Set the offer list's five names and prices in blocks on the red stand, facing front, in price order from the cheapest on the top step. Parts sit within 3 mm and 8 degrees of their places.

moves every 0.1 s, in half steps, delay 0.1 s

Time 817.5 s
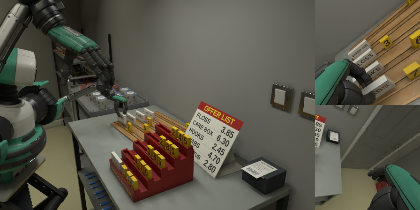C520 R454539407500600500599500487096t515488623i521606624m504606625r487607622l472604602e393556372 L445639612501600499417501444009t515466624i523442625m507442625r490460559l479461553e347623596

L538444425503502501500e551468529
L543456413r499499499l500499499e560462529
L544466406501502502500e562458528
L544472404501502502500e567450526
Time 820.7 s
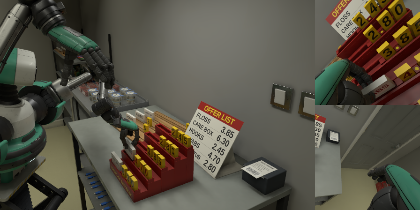C520 R454539407499600500599501487096t515488623i521606624m504606625r487607622l472604602e393556372 L467633499495600507412499452009t515466624i523442625m507442625r490457556l478459551e429565564

L501508497
L500508500
L499510503496500497500
L498512505491500495500
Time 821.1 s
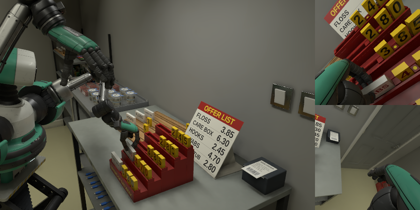C520 R454539407499600500599500487096t515488623i521606624m504606625r487607622l472604602e393556372 L467635499496600507412499452009t515466624i523442625m507442625r490457556l478459551e430566564

L496510506489500494500
L495506504491500495500
Le493496510
L500500500497500499500
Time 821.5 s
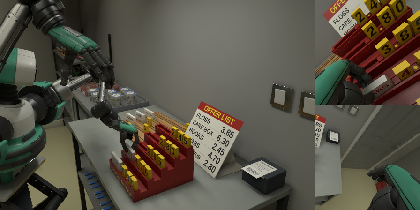C520 R454539407499600500599500487096t515488623i521606624m504606625r487607622l472604602e393556372 L467637499498600501412499452009t515466624i523442625m507442625r490457556l478459551e428568568

hold
hold
L500500500t502489496i499506498m499505498
L500502500t501496499i500502499m500502499
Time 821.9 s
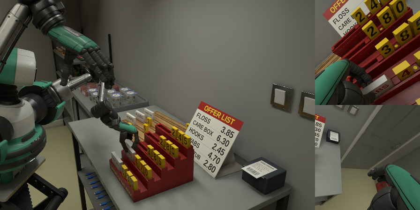C520 R454539407499600500599500487096t515488623i521606624m504606625r487607622l472604602e393556372 L467637499499600500412499452010t515466624i523442625m506442625r490457556l478459551e428568568

Lt500501500i500499500m500499500
Lt500501500i500498500
Lt500501500i500498500m500498500
L500496500t500502500i500498500m500497500
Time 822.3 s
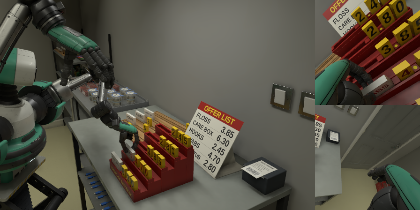C520 R454539407499600500599500487096t515488623i521606624m504606625r487607622l472604602e393556372 L467637499499600500412499452014t515468624i524440625m506440625r490457556l478459551e428568568

L500484500t500505500i500494500m500494500r500501502l500501501
L501470502t500509500i500490500m500490500r500503503l500501503
L500462504t500507500i500492500m500492500r500502506l501502506e488482503
L500462509r500501504l501501505
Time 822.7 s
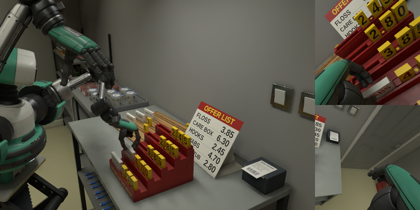C520 R454539407499600500599501487096t515488623i521606624m504606625r487607622l472604602e393556372 L467632500499600500412499452030t515476624i524431625m506431625r490460559l478460554e427566569

L501468526r500500503
L502480547r500500502l500500502
L504492575r500500502
L506500597r500500502l500500502
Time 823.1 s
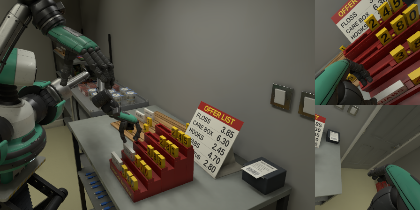C520 R454540407499600500599501487096t515488623i521606624m504606625r487607622l472604602e393556372 L468627509499600500412499452033t515477624i524430625m506430625r490460563l478461557e421567578

L507502609502498499500r500500502e434534580
L506504612r500500502e427542576
L506508612502496499500l501500501e424548569
L504510613r500500501
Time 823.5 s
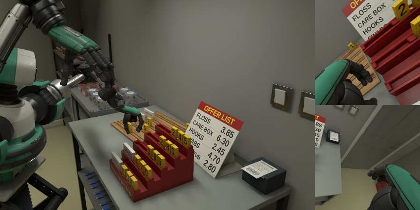C520 R454539407500600500599500487096t515488623i521606624m504606625r487607622l472604602e393556372 L469628532499600500413499451033t515477624i524430625m506429625r490460565l478461559e406576594

L504510611500498500500
L504512611500498500500
L504514611502496499500
L502512612502496499500
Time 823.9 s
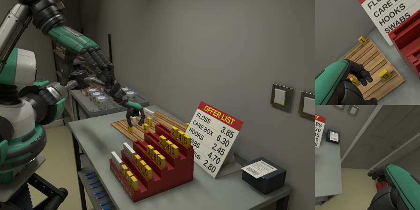C520 R454539407499600500599500487096t515488623i521606624m504606625r487607622l472604602e393556372 L470631555500600500414500449033t515477624i524430625m506429625r490460566l479461559e389590603

L500512613
L502514612500498500500
L501514610499496498500e444548502
L499512611e451544499
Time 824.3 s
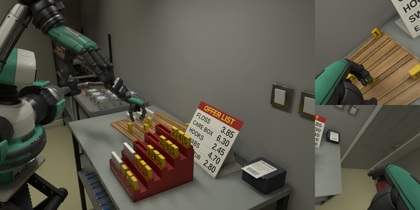C520 R454539407499600500599500487096t515488623i521606624m504606625r487607622l472604602e393556372 L471634579500600499415499447033t515477624i524430625m506429625r490460566l479461559e375601606

L499512611501498497500e461534496
L499514611502496499500e468524497
L501512610e479518497
L500512608e483514497
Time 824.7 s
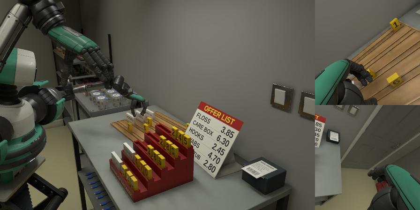C520 R454540407499600500599501487096t515488623i521606624m504606625r487607622l472604602e393557372 L471637602501600499416500446033t515477624i524430625m506429625r490460566l479461559e368607605

L499512611500498500500e490508498
L500514608e497504499
L499512598501498497500
L501508581
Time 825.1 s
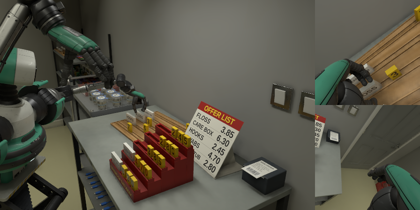C520 R454539407500600500599500487096t515488623i521606624m504606625r487607622l472604602e393556372 L471639625501600499416500445033t515477624i524430625m506429625r490460566l479461559e367608605

L500510557
L501512535
L501508515
L500502504
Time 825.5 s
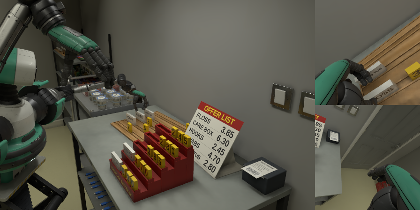C520 R454539407499600500599500487096t515488623i521606624m504606625r487607622l472604602e393556372 L471642633502600499417501445033t515477624i524430625m506429625r490460566l479461559e368607605

hold
hold
L500512500t500497500i500503500m500503500
L502526499t500495500i500505500m500505500
L500536500t500495500i500505500m500505500
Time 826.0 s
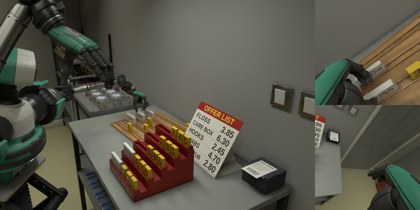C520 R454539407499600500599500487096t515488623i521606624m504606625r487607622l472604602e393556372 L472644633502600499417501445028t515475624i524433625m506432625r490460566l479461559e367607605

L500534500t500495500i500505500m500505500
L500524500t500495500i500505500m500505500e499508498
L500514500t500496500i500505500m500505500
Lt500496500i500505500m500505500
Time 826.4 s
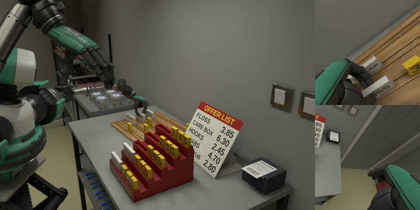C520 R454539407499600500599500487096t515488623i521606624m504606625r487607622l472604602e393556372 L472650633502600499417501445015t515469624i524439625m506438625r490460566l479461559e367608605

Lt500495500i500505500m500505500
Lt500499500i500506500m500505500
Lt500497499i500502499m500501499
Lt501491497i499503498m500503498r500500499l500500499
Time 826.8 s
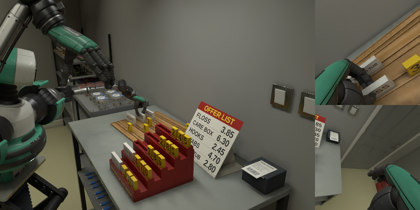C520 R454539407499600500599500487096t515488623i521606624m504606625r487607622l472604602e393556372 L472650633502600499417501445012t515469625i524443626m507442626r490460566l479461559e367608605

Lt502484495i499504498m499504497r500500497l500500497
L499498498t502484495i498507498m499506497
L499486498m499507497r500500497l501500497
L498472496i498508497r500500497
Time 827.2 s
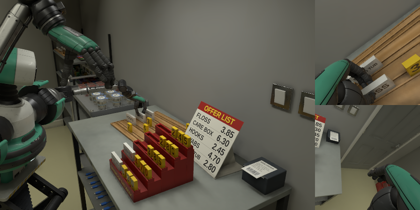C520 R454539407499600500599501487096t515488623i521606624m504606625r487607622l472604602e393556372 L472649633502600499417501445010t515466624i523442626m506442625r490460563l479461556e367608605

L497458484i499508497l501499498
L495450467r500500497l500500498
L495444443
L496444420501500502500t501486495r500499497l500500498e500502500
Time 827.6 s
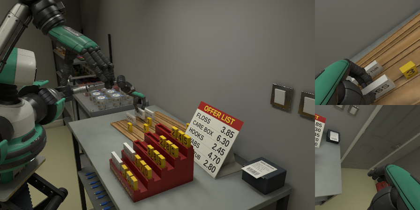C520 R454539407499600500599501487096t515488623i521606624m504606625r487607622l472604602e393556372 L471639627502600500417502445009t515466624i524442625m506442625r490460559l479461554e366607605

L501448404e507498501
L507452397501502502500e517488503
L512458393501504502500r500499499l500499499e524478504
L511464391e535474504
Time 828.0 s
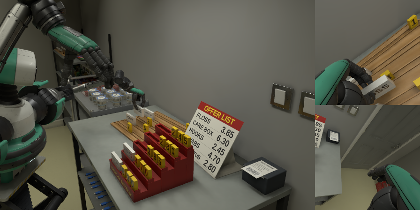C520 R454539407499600500599501487096t515488623i521606624m504606625r487607622l472604602e393556372 L471630606501600501416502446009t515466624i524442625m506442625r490459557l479460552e369606605

L511466391501502502500
L509470392502502504500r499499499l500499499
L508470390
L507472388501504502500
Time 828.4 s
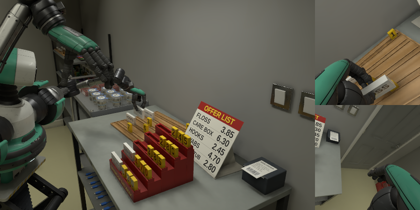C520 R454539407499600500599501487096t515488623i521606624m504606625r487607622l472604602e393556372 L473623583500600502415501447009t515466624i524442625m506442625r490458556l478459551e378598606

L507474388
L506474391503504501500
L506472391e568438475
L507472388501502502500e572428466
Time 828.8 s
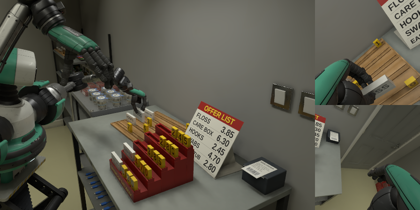C520 R454539407499600500599500487096t515488623i521606624m504606625r487607622l472604602e393556372 L474618560499600504414501449009t515466624i524442625m506442625r490458556l478458551e392586602

L507474388501502502500
L507480388501504502500
L509488387501504502500
L510496389501504502500e570444432
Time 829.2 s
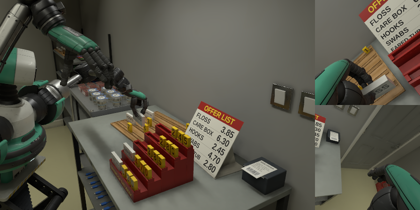C520 R454539407499600500599500487096t515488623i521606624m504606625r487607622l472604602e393556372 L476614537498600506413501450009t515466624i524442625m506442625r490458556l478458551e407573592

L512506388501504502500e568450424
L513516392e566464420
L514522403500502500500e559476424
L513526419
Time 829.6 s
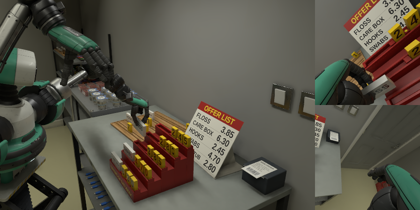C520 R454539407500600500599500487096t515488623i521606624m504606625r487607622l472604602e393556372 L478616514497600507412500452009t515466624i524442625m506442625r490458556l478458551e421564576

L508524446
L505522469
L503512488
hold
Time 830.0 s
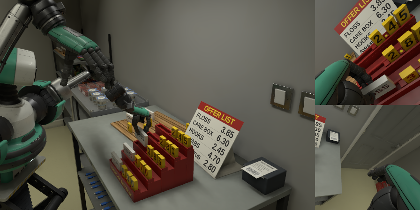C520 R454540407499600500599501487096t515488623i521606624m504606625r487607622l472604602e393556372 L480621506496600507412500452009t515466624i524442625m506442625r490458556l478458551e426564569

hold
hold
L498508501501500497500
L499516498501500493500
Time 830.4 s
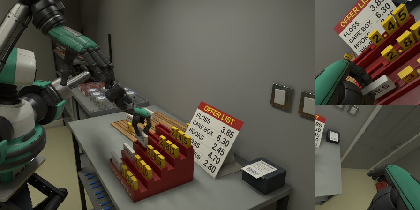C520 R454539407499600500599500487096t515488623i521606624m504606625r487607622l472604602e393556372 L480622506497600507412501452009t515466624i524442625m506442625r490458556l478458551e426565569

L499520498502500495500
L499518498
L499516498
L501512497
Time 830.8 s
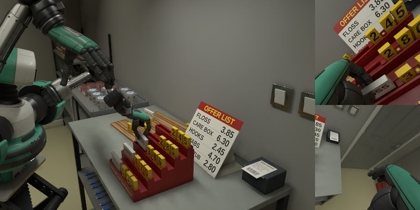C520 R454539407499600500599501487096t515488623i521606624m504606625r487607622l472604602e393556372 L480626506500600508412503452009t515466624i524442625m506442625r490458556l478458551e427566568

L501508497
L500506500499500498500
L499508503494500496500
L496512506491500495500
